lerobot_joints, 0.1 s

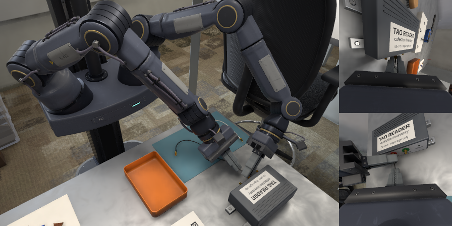R joints -37 73 -3 81 68 -19 147, 575 183 40, 62 31 -73, 0 -92 -39, 1. L joints 13 63 -12 66 50 62 135, 614 188 43, 17 -76 -63, -1 -64 77, 7. Torso joints 534. Base. Camera 835 -235 662, -62 42 -66, 57 82 -2
{"right_j1.pos": -37.4, "right_j2.pos": 73.4, "right_j3.pos": -2.8, "right_j4.pos": 80.9, "right_j5.pos": 67.6, "right_j6.pos": -18.8, "right_j7.pos": 147.1, "right_grip.pos": 1, "left_j1.pos": 12.7, "left_j2.pos": 63.1, "left_j3.pos": -12.3, "left_j4.pos": 66.5, "left_j5.pos": 50.0, "left_j6.pos": 62.0, "left_j7.pos": 134.8, "left_grip.pos": 7, "t1.pos": 533.8, "forward.pos": 0.0, "left.pos": 0.0, "turn_left.pos": 0.0}

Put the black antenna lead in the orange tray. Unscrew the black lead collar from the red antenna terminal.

{"right_j1.pos": -37.3, "right_j2.pos": 73.2, "right_j3.pos": -2.6, "right_j4.pos": 81.3, "right_j5.pos": 67.2, "right_j6.pos": -19.0, "right_j7.pos": 147.4, "right_grip.pos": 0, "left_j1.pos": 16.9, "left_j2.pos": 66.0, "left_j3.pos": -9.3, "left_j4.pos": 63.5, "left_j5.pos": 52.4, "left_j6.pos": 67.3, "left_j7.pos": 133.5, "left_grip.pos": 0, "t1.pos": 534.0, "forward.pos": 0.0, "left.pos": -0.1, "turn_left.pos": 0.0}
